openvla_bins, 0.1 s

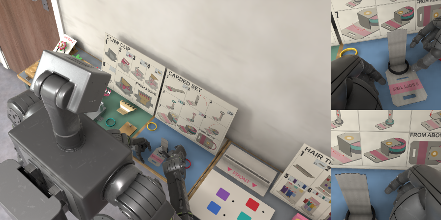R 21 177 1433, -46 7 88, 79 -43 44, 38, tips 13 5 104, 13 74 106, 5 37 61, -8 34 54, -18 33 49. L -80 190 1410, 38 78 50, -42 63 -66, 38, tips 13 -4 105, 10 -74 105, 5 -36 63, -8 -34 56, -18 -32 50. Base. Camera 1275, 7 -60 -79

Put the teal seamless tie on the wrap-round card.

122 133 124 125 124 122 122 128 128 128 128 128 128 128 128 128 128 128 128 128 128 128 119 120 128 131 119 118 120 128 128 128 128 128 128 128 128 128 128 128 128 128 128 128 128 128 128
